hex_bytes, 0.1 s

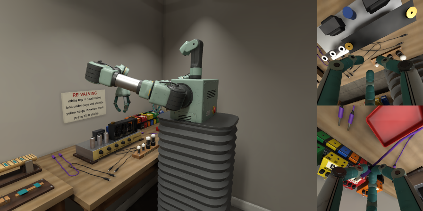R -16 314 1479, -21 97 9, -41 -1 -91, 6, tips 0 -14 144, 7 7 143, -3 8 142. L -225 217 1062, 0 100 0, 52 0 86, 31, tips 0 24 147, 20 -12 146, -20 -12 146. Base. Camera 482, 0 17 98, 100 -1 0

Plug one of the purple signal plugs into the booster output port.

800800800800800800E08800800800800800800800800800800800800800800800C73800800800800800800800800800800800800
